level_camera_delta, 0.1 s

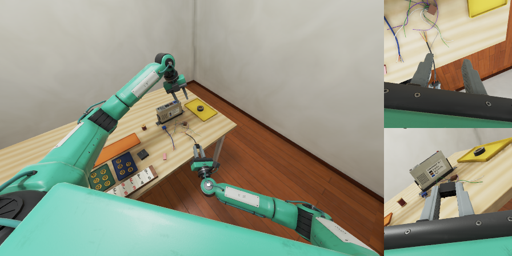R 30 600 385, -22 -4 98, 91 36 21, 25. L -56 431 600, 31 95 1, 93 -30 21, 46. Camera 684, 0 75 66, 100 0 0

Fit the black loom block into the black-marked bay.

R496474509497493517475 L502490493498502498500
